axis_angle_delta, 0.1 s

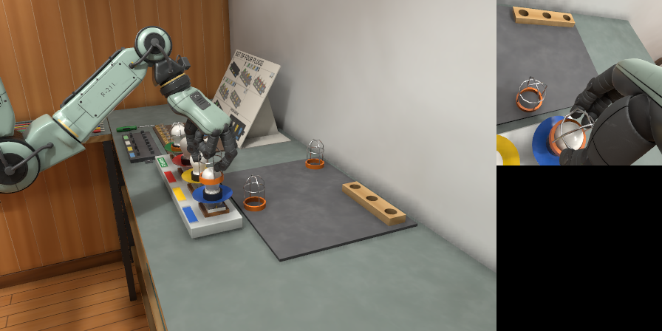R 476 111 157, -7 16 -98, 81 -56 -15, 40, tips 19 27 148, 30 87 149, 8 84 149, -13 52 68. Base. Camera 419 -762 512, 15 91 -39, 98 -17 -3

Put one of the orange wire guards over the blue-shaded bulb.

position: 0.0 0.0 -0.5; gripper: 2.5; thumb: 0.3 1.1 -0.2; index: -0.1 -0.8 -0.1; middle: -0.1 -0.4 -0.1; ring: 0.0 0.0 0.0
base: 0.0 0.0 0.0
